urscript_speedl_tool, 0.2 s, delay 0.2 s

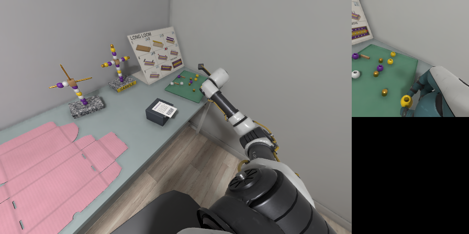R 214 434 654, -25 91 32, 51 -15 85, 9, tips 15 29 124, 15 63 125, 7 44 65, -10 41 58, -21 40 52. Base. Head -35 41. Camera 534, 6 75 66, 100 -8 0

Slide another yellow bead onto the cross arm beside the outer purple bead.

speedl(in_tool([0.020, -0.022, -0.117, -0.34, -0.59, -0.12]), a=5)
rq_move(255)
set_thumb([-0.004, 0.004, 0.001])
set_index([0.000, -0.004, -0.005])
set_middle([0.000, 0.000, 0.000])
set_ring([-0.004, 0.012, -0.006])
set_little([0.000, 0.000, 0.000])
set_base([0.000, 0.000, 0.00])
set_head([0.00, 0.00])
